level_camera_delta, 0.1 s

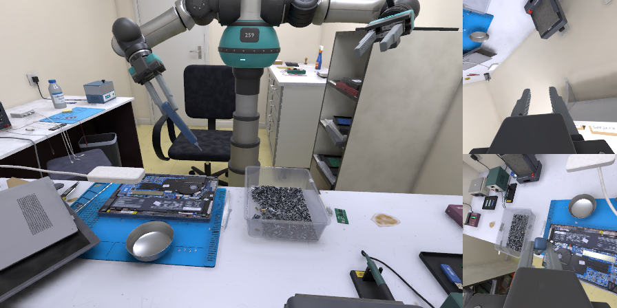R -162 177 597, 49 78 -39, -86 51 -7, 19. L 272 21 494, -62 31 -72, 67 -28 -69, 33. Camera 472, 0 46 89, 100 -1 0

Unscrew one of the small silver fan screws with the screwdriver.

R496513505492486509482 L500500500
